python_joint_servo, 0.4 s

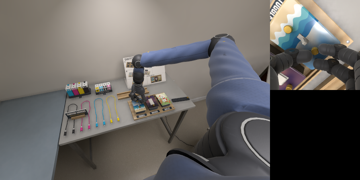R joints 89 61 -107 113 -74 -7 118, 646 -402 921, 0 0 -100, 92 39 0, 5, tips 0 -16 159, 15 15 160, -15 8 157. Torso joints 817. Base. Head -32 43. Camera 126 -53 1637, 62 -38 -69, -53 -85 0
arm.servo_j([1.554, 1.060, -1.866, 1.964, -1.285, -0.130, 2.053])
arm.gripper.move(0.005)
arm.move_thumb(0.000, -0.016, 0.159)
arm.move_index(0.015, 0.015, 0.160)
arm.move_middle(-0.015, 0.008, 0.157)
torso.move(0.817)
base.move(0.000, 0.000, 0.000)
head.move(-0.557, 0.750)

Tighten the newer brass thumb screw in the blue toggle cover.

arm.servo_j([1.584, 1.043, -1.908, 1.959, -1.265, -0.121, 1.279])
arm.gripper.move(0.013)
arm.move_thumb(0.000, -0.019, 0.158)
arm.move_index(0.015, 0.017, 0.160)
arm.move_middle(-0.015, 0.015, 0.159)
torso.move(0.818)
